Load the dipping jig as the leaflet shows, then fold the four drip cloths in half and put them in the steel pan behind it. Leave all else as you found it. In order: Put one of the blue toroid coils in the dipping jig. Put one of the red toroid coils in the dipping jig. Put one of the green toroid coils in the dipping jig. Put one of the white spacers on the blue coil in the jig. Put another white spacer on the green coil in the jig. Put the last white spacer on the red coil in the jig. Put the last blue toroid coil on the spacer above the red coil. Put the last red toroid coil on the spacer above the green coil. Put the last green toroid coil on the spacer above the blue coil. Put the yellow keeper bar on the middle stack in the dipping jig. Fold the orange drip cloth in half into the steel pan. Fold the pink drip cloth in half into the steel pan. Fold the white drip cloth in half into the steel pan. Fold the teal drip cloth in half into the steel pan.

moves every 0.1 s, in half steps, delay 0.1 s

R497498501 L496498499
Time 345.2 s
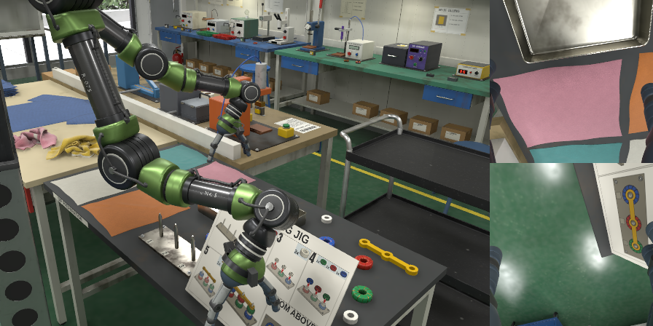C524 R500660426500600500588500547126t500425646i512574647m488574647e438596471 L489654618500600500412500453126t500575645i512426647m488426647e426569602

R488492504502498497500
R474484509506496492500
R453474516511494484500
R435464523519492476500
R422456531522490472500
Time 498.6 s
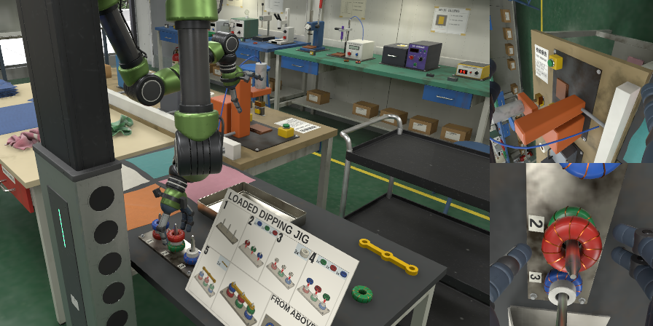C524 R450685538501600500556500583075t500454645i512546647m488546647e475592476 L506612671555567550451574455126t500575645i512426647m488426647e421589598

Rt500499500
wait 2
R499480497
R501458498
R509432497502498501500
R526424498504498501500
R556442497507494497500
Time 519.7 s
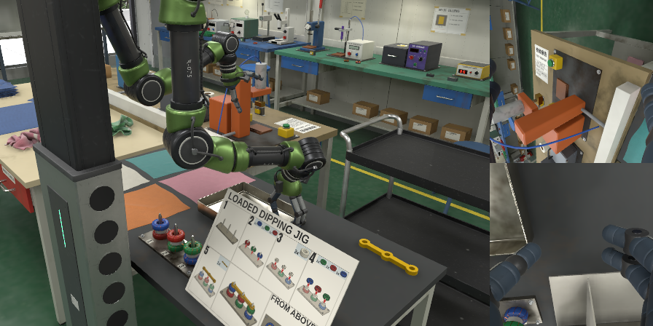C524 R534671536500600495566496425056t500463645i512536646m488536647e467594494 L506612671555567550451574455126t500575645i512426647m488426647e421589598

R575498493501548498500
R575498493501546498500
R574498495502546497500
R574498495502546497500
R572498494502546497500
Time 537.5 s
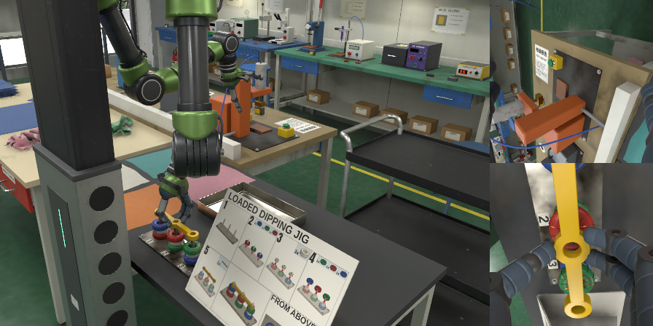C524 R451674538499600500573501568024t500478644i512519646m488520646e474590469 L506611671555567550451574455126t500575645i512426647m488426647e421588598

R498514499
R498514499
R498514499
R498512499
R498512499
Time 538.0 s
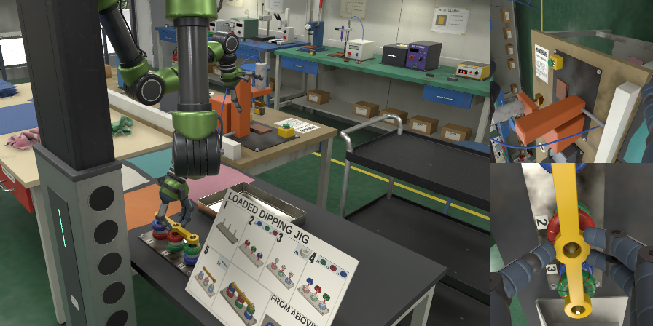C524 R451677538499600500573501568024t500478644i512519646m488520646e474590470 L506611671555567550451574455126t500575645i512426647m488426647e421588598

R499514497
R498512499
R498512499
R498510499
R498510499
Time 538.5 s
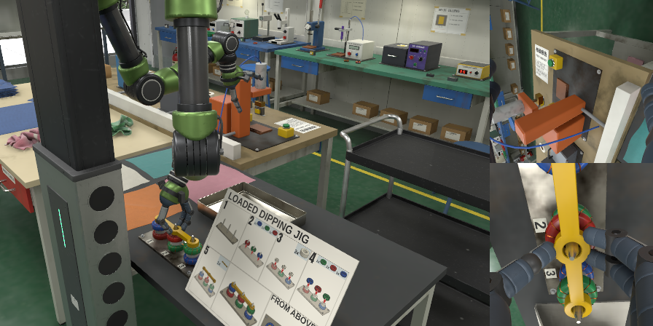C524 R451680538499600500573501568024t500478644i512519646m488520646e474591471 L506611671555567550451574455126t500575645i512426647m488426647e421588598

R498510499
R498498499
hold
hold
hold
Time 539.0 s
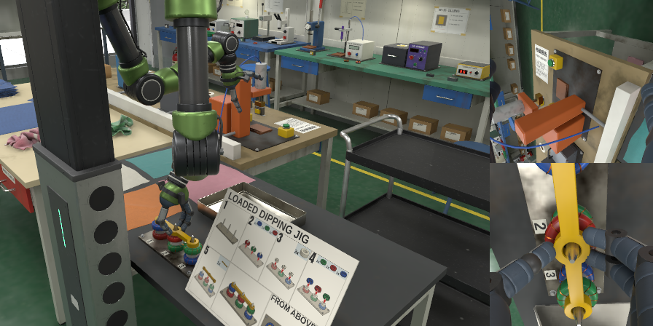C524 R450680538499600500573501568024t500478644i512518645m488519646e474591471 L506611671555567550451574455126t500575645i512426647m488426647e421588598

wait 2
Rt500509497i500494498m500493498
Rt500501500i500499500m500499500
Rt500499500i500501500m500501500
Rt500497500i500502500m500502500
Rt500497500i500503500m500503500
Rt500494500i500508500m500507500
Rt500489500i500514500m500513500
hold
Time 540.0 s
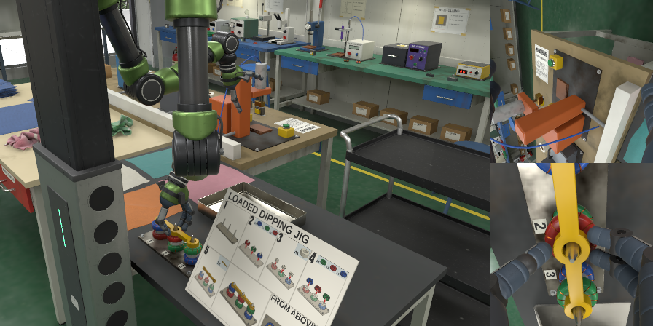C524 R450680538499600500573501568036t500472645i512525646m488525646e474591471 L506611671555567550451574455126t500575645i512426647m488426647e421588598

Ri500508500m500508500
hold
Rt500498501i500502501
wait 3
R498496499t500502500i500499500m500499501 L485508487498500503500t500493500i500507500m500507500
R498490499t500506499i500495499m500496500 L471520475494502505500t500488500i500512500m500512500
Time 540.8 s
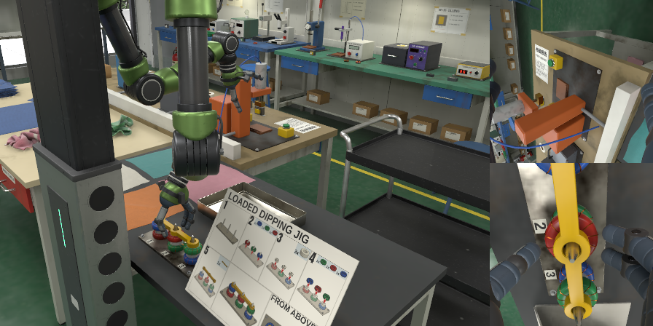C524 R450680538499600500573501568056t500463646i512536647m488535646e474591471 L506611671555567550451574455126t500575645i512426647m488426647e421588598

R499482497t500503500i500498500m500498500 L454540458490502510500t500488500i500512500m500512500
R499476497t500501500 L444556447488502514500t500489500i500511500m500511500
R499474497m500501500 L437568440486502517500t500489500i500511500m500511500
R498474499t500499500 L435570436486504517500t500489500i500511500m500511500
R498474499 L435570436487504515500t500489500i500511500m500511500
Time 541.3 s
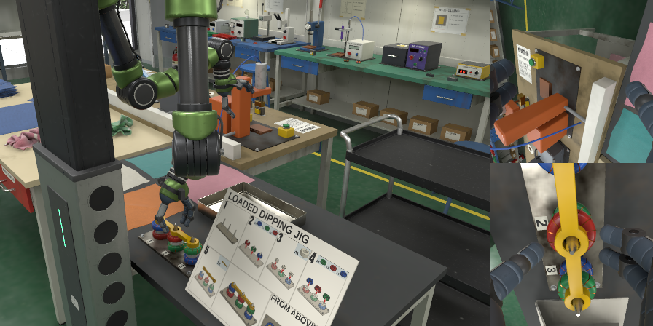C524 R451677538499600500573501568050t500466645i512534647m488533646e474590470 L498620663550574545445567451098t500558646i512443647m488443647e415591593

R500472500 L433570435487504515500t500489500i500511500m500511500
R500472500499502497500 L432570433488504514500t500489500i500511500m500511500
R499474502 L430568429488504514500t500489500i500511500m500511500
R499482504502504497500 L430564429489504512500t500500499i500501500m500501500
R502488508502504497500 L430560429491504513500t500492499i500506499m500506499
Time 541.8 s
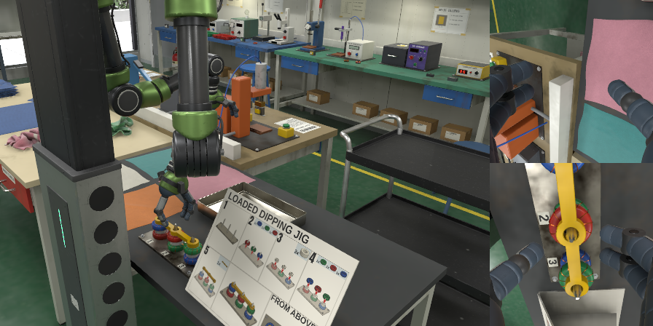C524 R451671538500600500574500567051t500466645i512534647m488533646e475590468 L484635649543582537437557447065t500541646i512459647m488459647e405593584

R502492511503506495500 L428558428491504513500t500496500i500503500m500503500
R503494514505506493500 L426556427490504515500t500495500i500505500m500505500
R503494514505506493500 L423554425488504514500t500493499i500506499m500506499
R503494514505506493500 L423550425488504514500t500484497i500513498m500513498
R504494512505506493500 L423546425489504512500t500496500i500503500m500503500
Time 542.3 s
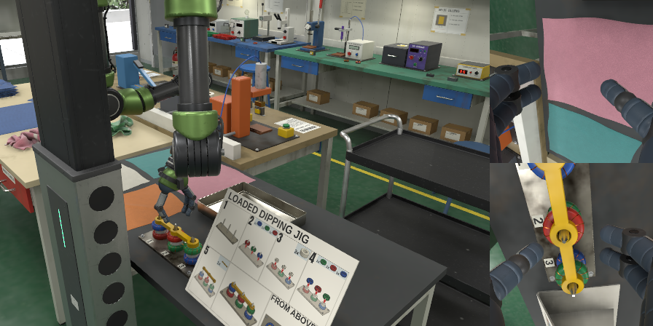C524 R451669540504600502576496565051t500465645i512534647m488534646e475590468 L469647634536589529430546445053t500535645i512465646m488465646e393594574

R504494512506506495500 L423542425491504513500t500505501i500497501m500497501
R504494512506506495500 L422540422491504513500
R504494512505506493500 L421538421490504515500
R503494514505506493500 L419536420488504514500
R503494514505506493500 L416532420488504514500
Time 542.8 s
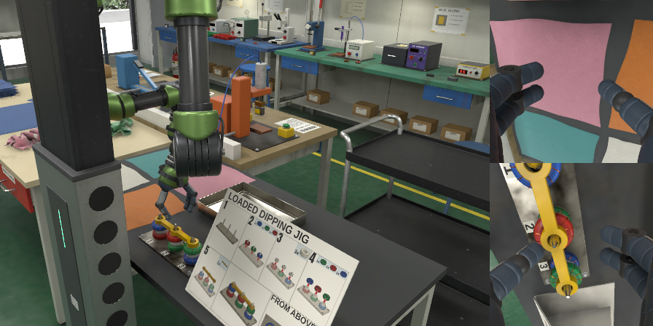C524 R452668543508600505579491561051t500465645i512534647m488534646e475590469 L453657618528593522425536444051t500534645i512467647m488467647e380592566

R503494514503506495500 L418530422488504514500
R503494514503506495500 L418528422491504513500
R503494514505506493500 L419526420491506513500
R504494512506506495500 L418522422491506513500
R505496511505506496500 L430518432492504512500
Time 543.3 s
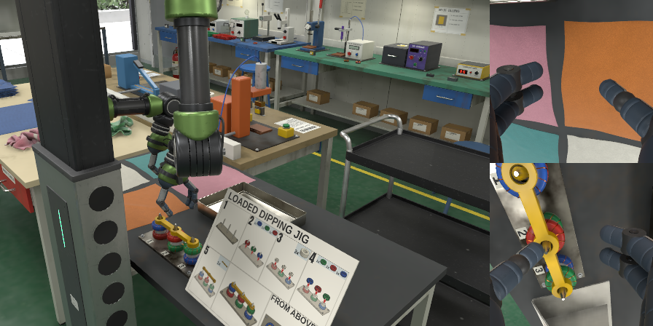C524 R453667546512599507581486557051t500465645i512534647m488534646e476590470 L436663602519597514420524444051t500535645i512466647m488466647e367587559

R504496508502504497500 L444514447493502507500
L467508467
L484504484
hold
R500500500
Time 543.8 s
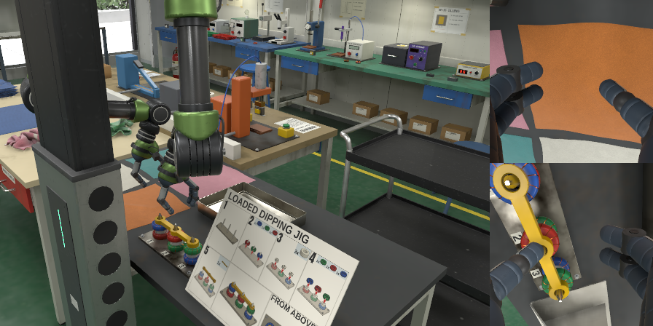C524 R454666548515598509582483555051t500465645i512534647m488534646e476590470 L425666591515598510418518445052t500535645i512466647m488466647e358583557

hold
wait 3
L502500501
hold
hold
hold
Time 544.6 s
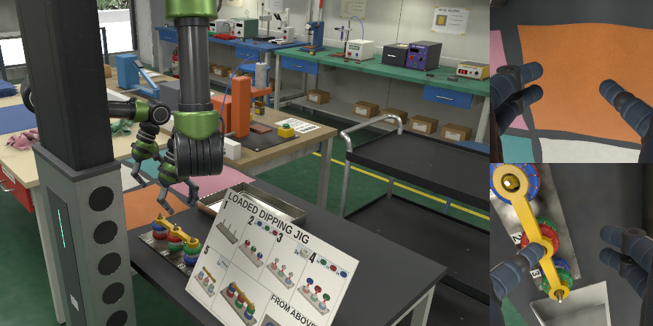C524 R454666548515598509582483555051t500465645i512534647m488534646e476590470 L425666591515598510418518445052t500535645i512466647m488466647e358584557

B500501500
B500508503
B501520507
B501534512
B501546516
B501554519
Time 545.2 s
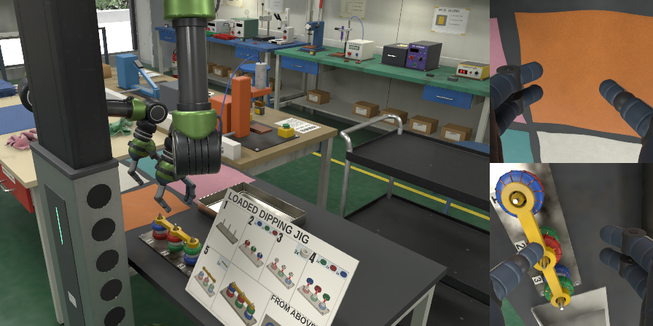C524 R450667553514598510581483556051t500465645i512534647m488534646e472590477 L420666596514598510419518444052t500535645i512466647m488466647e353584561

B502557520
B502554519
B501548517
L507498493502502501500 B501537513
B501524509
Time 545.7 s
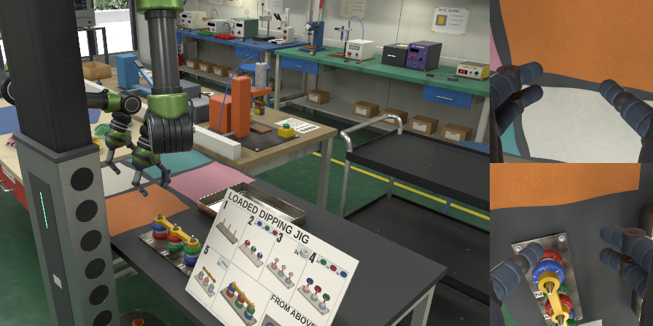C524 R427666578514598510577483562051t500465645i512534647m488534646e456590501 L394667619514598510424518438052t500535645i512466647m488466647e332584578

L506498492 B500510504
hold
hold
hold
hold
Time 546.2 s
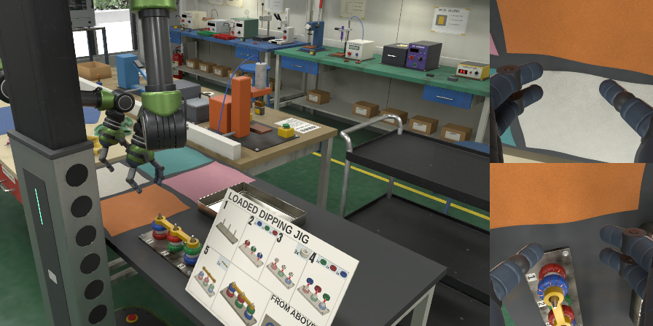C524 R423666582514598510576483563051t500465645i512534647m488534646e452590506 L390666622514598511424518438052t500535645i512466647m488466647e326584582

hold
hold
hold
hold
hold
